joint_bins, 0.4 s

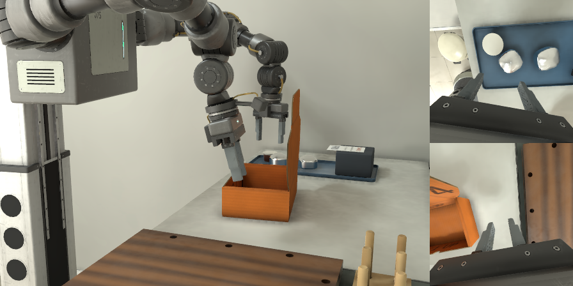R joints 102 25 -117 118 -66 -15 1, 502 -184 146, 26 0 -97, -1 -100 0, 30. L joints 96 56 -116 97 -69 1 15, 490 445 100, -1 0 -100, 91 -42 0, 75. Torso joints 775. Base. Camera 679 -1144 410, -23 95 -20, 97 23 0

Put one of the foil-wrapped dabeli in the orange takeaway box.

128 128 128 128 128 128 128 70 123 123 133 104 126 135 169 173 128 128 128 128
